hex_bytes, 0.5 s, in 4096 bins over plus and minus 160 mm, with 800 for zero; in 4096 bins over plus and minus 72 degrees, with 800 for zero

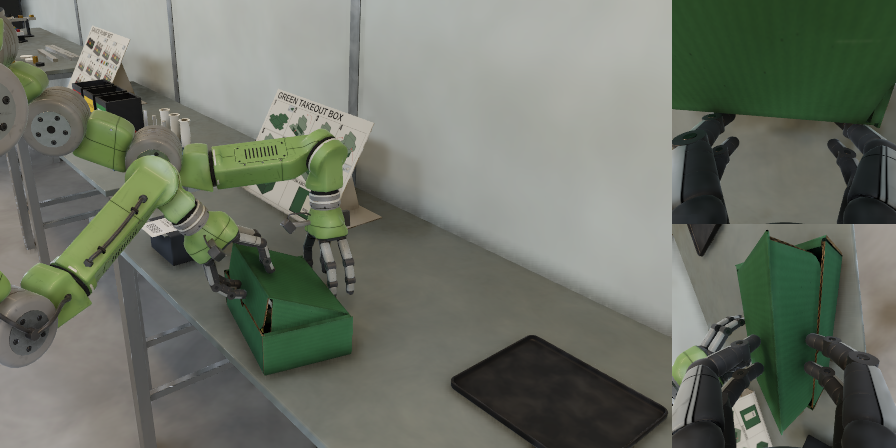R -144 590 1037, 56 80 23, -74 60 -31, 50, tips 18 -33 147, 18 32 147, -18 32 147, -18 -33 147. L -6 659 1150, 6 99 -15, -39 16 91, 109, tips 19 62 146, 18 -63 147, -18 -63 147, -18 63 147. Base. Camera 1522, 1 42 91, 100 -1 0

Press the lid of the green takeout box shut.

7D889B7A15E37FE7FF9AD80080080080080F80080081B8018008008008047FF8008008008002107FE80A80E800800800800800800800800800800800800
